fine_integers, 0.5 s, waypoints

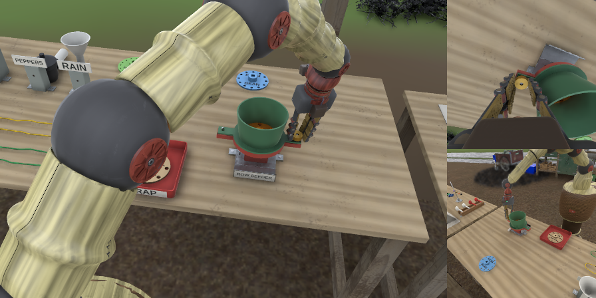R 671 -435 113, 20 5 -98, -27 96 -1, 29. Camera -123 -202 829, 71 -3 -71, 2 -100 5
67056,-43529,11289,-4054,29098,296,2920

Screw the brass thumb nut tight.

67219,-43702,11285,-16160,24899,1674,4420
